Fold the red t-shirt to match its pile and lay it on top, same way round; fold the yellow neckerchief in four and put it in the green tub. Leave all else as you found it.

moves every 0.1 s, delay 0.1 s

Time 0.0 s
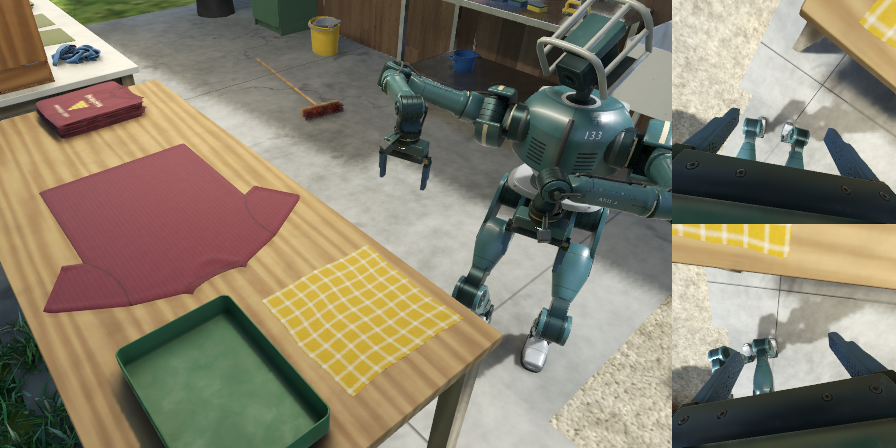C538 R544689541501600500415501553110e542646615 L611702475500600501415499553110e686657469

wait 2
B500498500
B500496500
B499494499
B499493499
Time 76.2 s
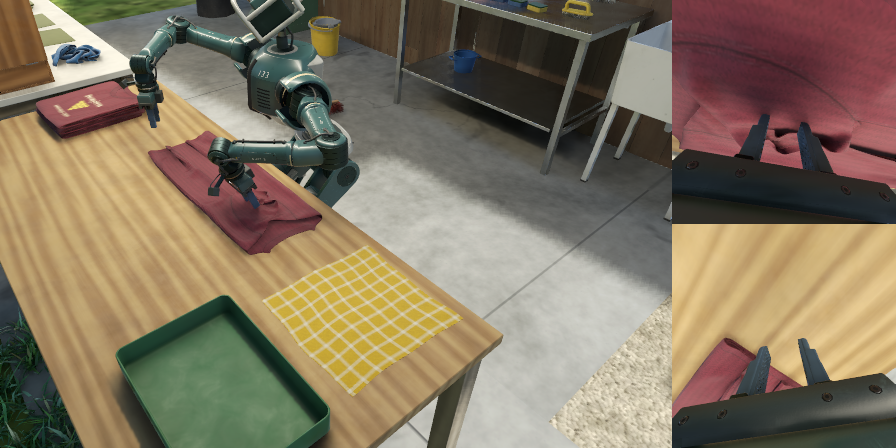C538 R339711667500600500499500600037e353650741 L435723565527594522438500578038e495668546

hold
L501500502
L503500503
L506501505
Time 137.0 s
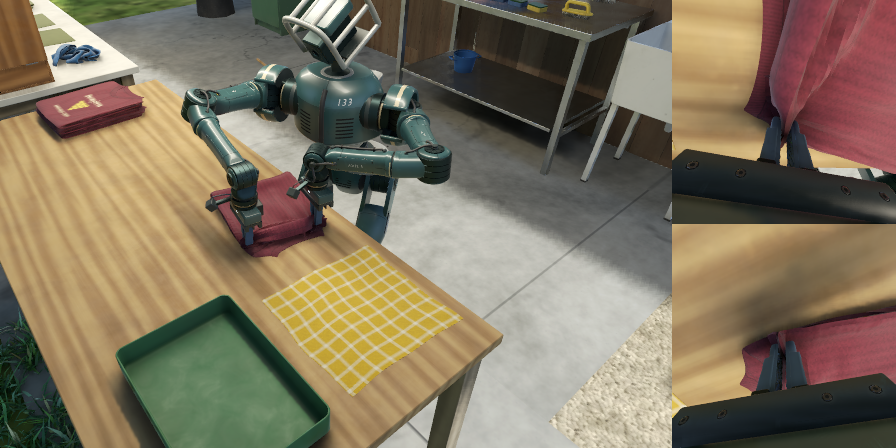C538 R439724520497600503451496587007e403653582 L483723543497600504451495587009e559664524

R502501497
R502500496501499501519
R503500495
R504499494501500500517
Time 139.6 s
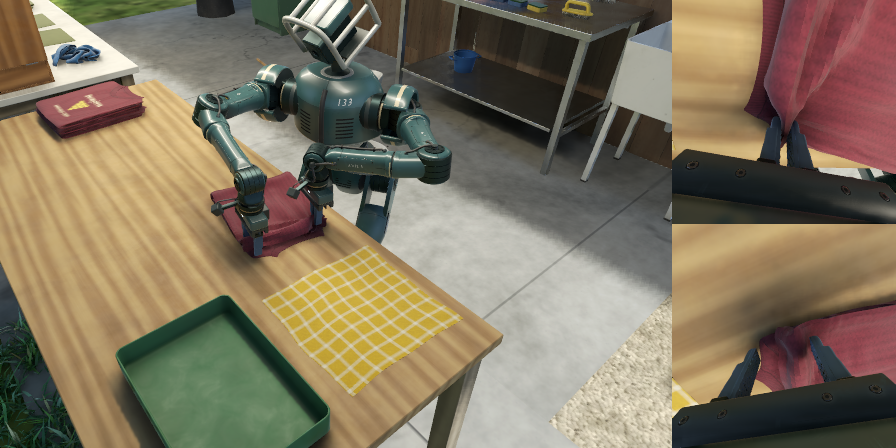C538 R442722516493599508451490587063e411654577 L483723543497600504451495587009e559664524

R498502508e496494503
R498503506501500500500e497496503
R499503505
hold
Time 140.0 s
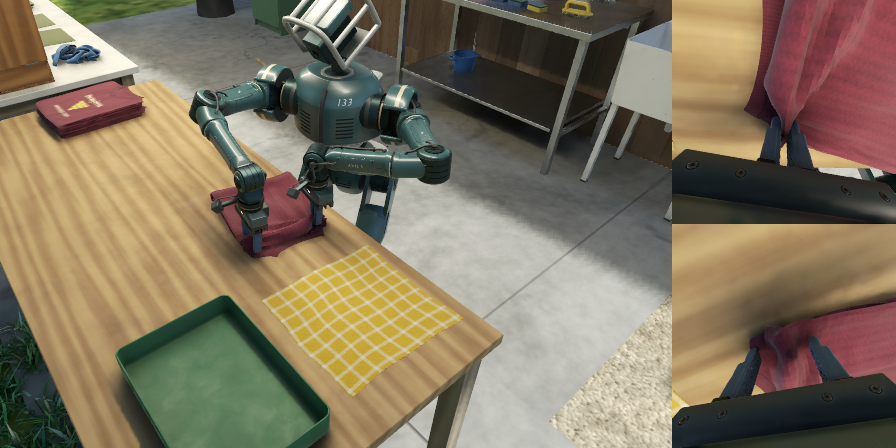C538 R441723519493599509451489586063e409652578 L483723543497600504451495587009e559664524

R500502501
R500501500
hold
hold
R500503500
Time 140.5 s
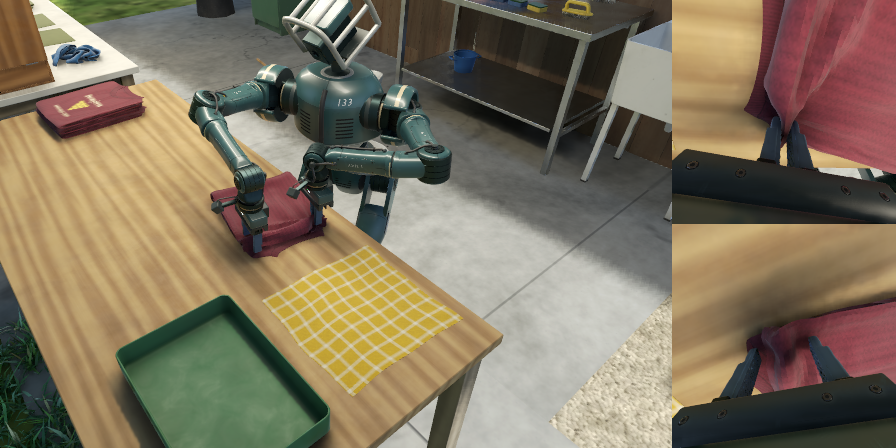C538 R441723519493599509451489586063e409652578 L483723543497600504451495587009e559664524

R500507500500500501500
R500509500
R500509500
R499507500500500500497
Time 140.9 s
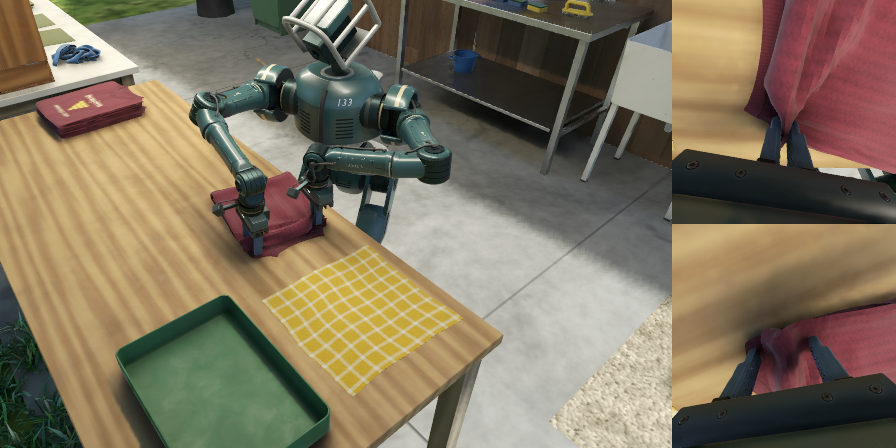C538 R441726519492599509451488586063e409654578 L483723543497600504451495587009e559664524

R499505501500500500496
R499505501500500500490
R499504501500500500503
hold
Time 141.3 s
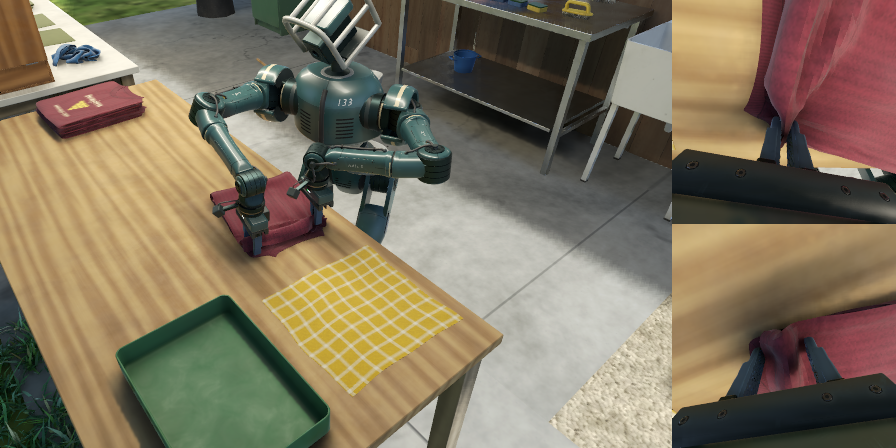C538 R441727519493599508451489587056e409654578 L483723543497600504451495587009e559664524

R500504500501500500500
hold
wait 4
R499504501
R499504502
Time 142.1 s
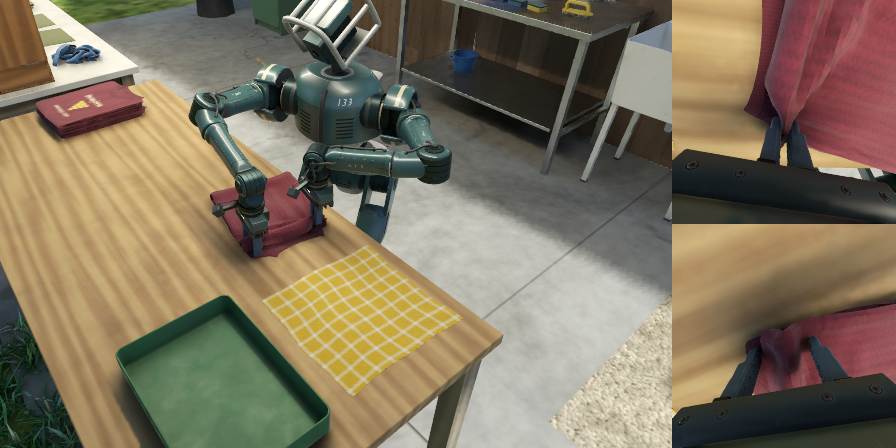C538 R441727519493599508451489587062e409654578 L483723543497600504451495587009e559664524

R499504502501500501496
R498504503502500501500
R498504504502500501493
R498504504502500501500
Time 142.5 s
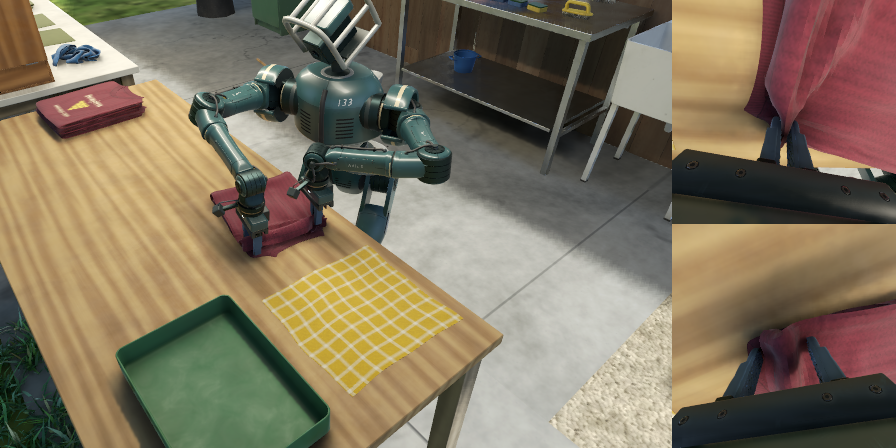C538 R441727519492599509452488587054e409654578 L483723543497600504451495587009e559664524

R498504503502500501496
R498504503503500501500
R497504504503500501496
R497504504
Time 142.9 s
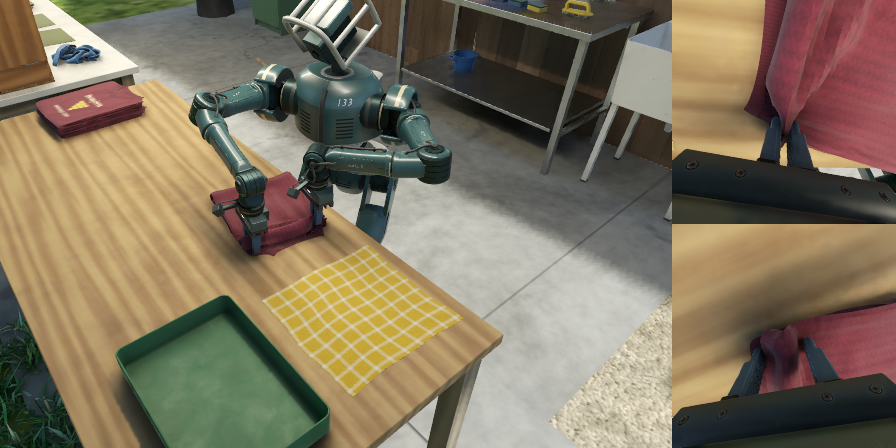C538 R441727520491599511452486586046e409654578 L483723543497600504451495587009e559664524

R497504504502500501495
R498504504502500501500
R498504503503500501496
R498504503503500501500
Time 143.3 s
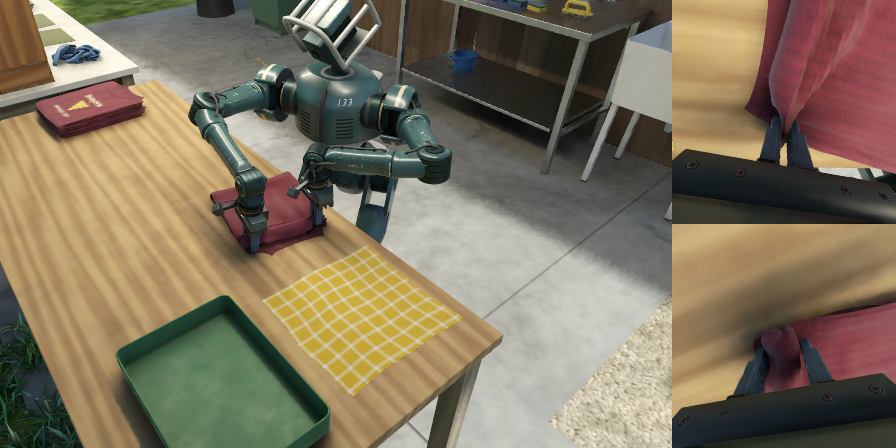C538 R440727521490599513452484586038e409654578 L483723543497600504451495587009e559664524

R498504503502500501495
R498504503502500501500
hold
R499504501
